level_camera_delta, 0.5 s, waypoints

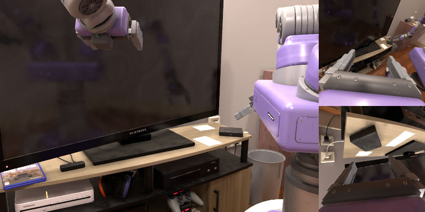R 378 335 1354, -73 61 30, -42 -6 -91, 94. L -97 2 689, 12 37 92, 99 1 -13, 94. Camera 911, 0 21 98, 100 0 0

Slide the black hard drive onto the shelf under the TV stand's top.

R516526500506476497500 L500500500
